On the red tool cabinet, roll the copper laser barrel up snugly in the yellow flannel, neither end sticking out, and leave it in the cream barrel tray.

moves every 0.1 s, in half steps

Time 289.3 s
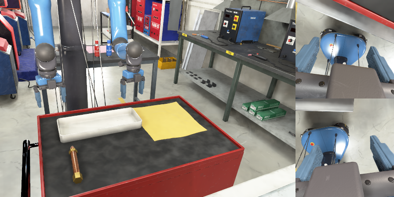C526 R401626480500600500420500440094e372592551 L489626514500600500420500441094e465583589

hold
R500494500 L500494500
R500482500e500484500 L500482500e500484500
R500472500e499470502 L500472500e500470500
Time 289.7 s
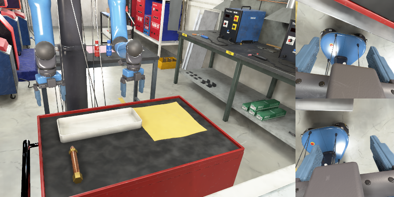C526 R401623480500600500420500440094e372591550 L489623514500600500420500441094e465582589

R500474500e499470502 L500474500e499470502
R499486502e499484502 L499486502e499484502
L499496502
R500500500
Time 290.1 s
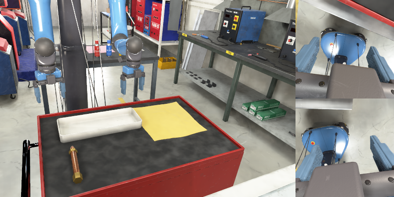C526 R401621480500600500420500440094e372586551 L489621514500600500420500441094e465578589

hold
hold
R501486498492500498460
R501474498487500494460
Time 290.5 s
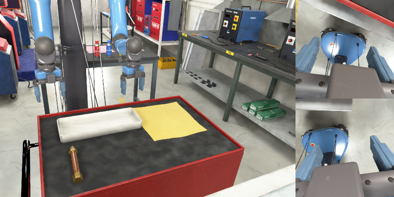C526 R401619480501600496420499440094e372587551 L489621514500600500420500441094e465578589

R501470498487500494460
R501474498490500496500
R500484500495500497460
R500494500498500499471
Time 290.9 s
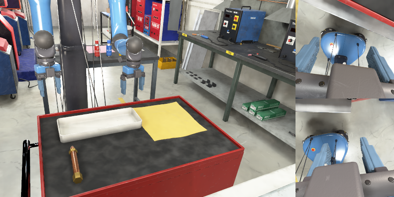C526 R401615480504599490420498441051e371587553 L489621514500600500420500441094e465578589

hold
hold
hold
hold
B501501500
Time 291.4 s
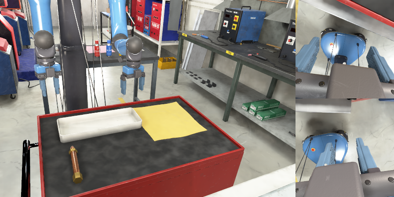C526 R401615480504599490420497441044e371587553 L489621514500600500420500441094e465578589

B504503498
B508506496
B513509494
B517512492
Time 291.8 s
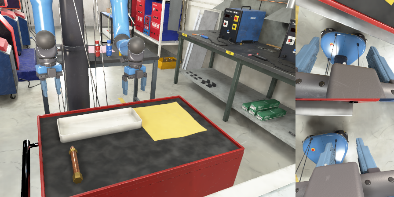C526 R404615478504599490419497442044e374587552 L492621511500600500419500442094e469578587

B521514489
B524516488
B527519487
B530521485
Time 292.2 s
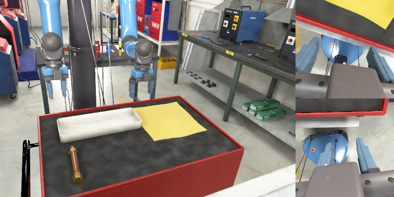C526 R412615473503599490417497445044e384587549 L501621503500600500417500445094e480578580

B533522484
B534523483
B535524482
B536525482
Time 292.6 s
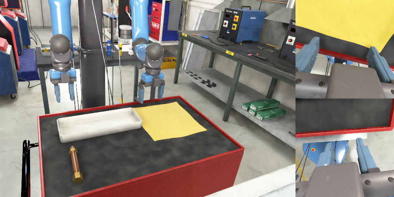C526 R422615466503599490414497449044e398587544 L513621491500600500414500449094e495578570

B537525482
B536525482
B535524483
B533523484
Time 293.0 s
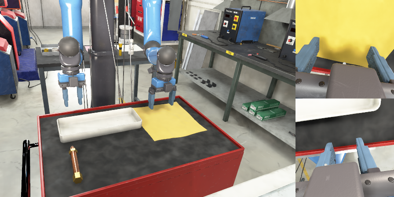C526 R433615459502599490411497454044e412587538 L525621479500600500411500454094e511578558

B532521484
B530520485
B527518487
B523516489
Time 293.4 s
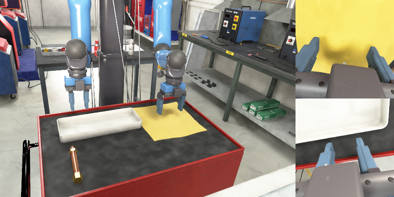C526 R440615452502599490409497458044e424587531 L533621468500600500409500458094e524578547

B519514491
B515511492
B511508494
B507505497
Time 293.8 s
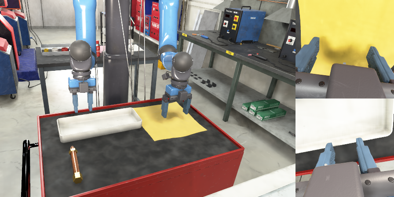C526 R444615449501599490408497460044e430587528 L537621463500600500408500460094e530578542

hold
hold
hold
R501498484 L502498513500526500460
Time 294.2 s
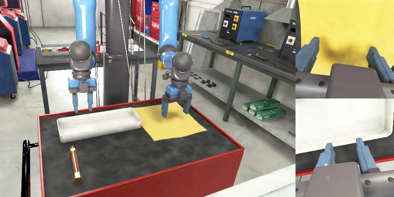C526 R444615449502599490408497460044e431587528 L537621463500600500407500463094e531578541

R506498462 L508498528500550500460
R511500436504502501500 L514498547499558497460
R512504413506502502500 L518496561499560497500
R512504403506502500500 L518498567501560498460
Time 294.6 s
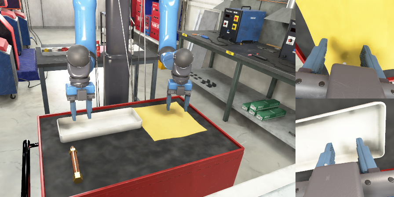C526 R446615433501600493408498461044e433584514 L540620474501600499400501507058e531582550

R511506405504502499500 L515498568501558498468
R513506405502502501500 L515500568499558497500
R513508405502502501500 L517500569499560497500
R513508403502502501500 L517500569499560497500
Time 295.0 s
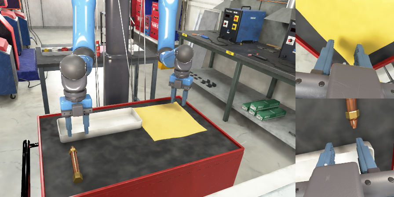C526 R449617411501600496407499462044e436576494 L544620489502600497413503550034e530586564

R515510406502502501500 L515500568499558497500
R513512410502500501500 L514502564501558498500
R511514417502500501500 L514504559501556498500
R508512437502502501500 L510504546503556499500
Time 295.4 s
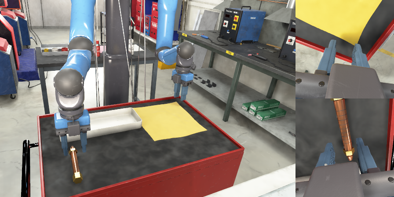C526 R451620393500600499407500463044e439560474 L547621503501600496443504582033e529587578

R505508460 L507502530503556499500
R503506480500500500500 L503500516503538499500
hold
L500500500500502500500
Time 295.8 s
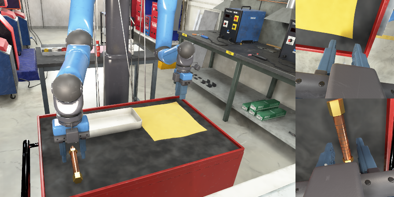C526 R451621389500600500407500463044e440553467 L548621506501600497463503593033e528587581

hold
hold
R503508499
R505518497
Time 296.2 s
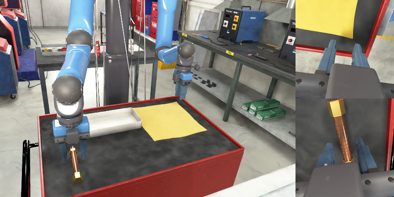C526 R452623389500600500407500463044e440552467 L548621506501600497463503593033e528587581

R503522497
R503524499499498502500
R500520500
R500512500
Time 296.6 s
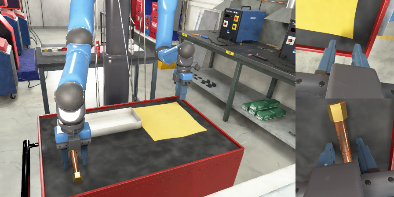C526 R452627388499600500407499462044e441550465 L548621506501600497463503593033e528587581

hold
R500502500
R500500500499500502460
R500500500499500502460
